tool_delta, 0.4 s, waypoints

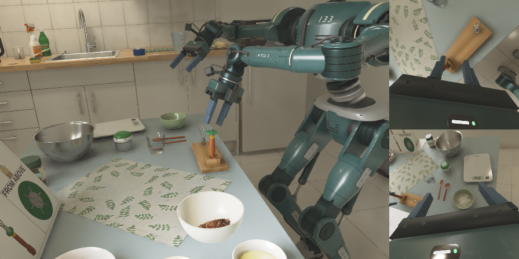R -64 202 1282, -66 61 -43, -55 0 84, 110. L 43 321 961, -38 92 -7, 76 36 54, 41. Base. Camera 450, -2 34 94, 100 5 0

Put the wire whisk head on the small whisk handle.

R500500500 L524505503491491414500 B500500500
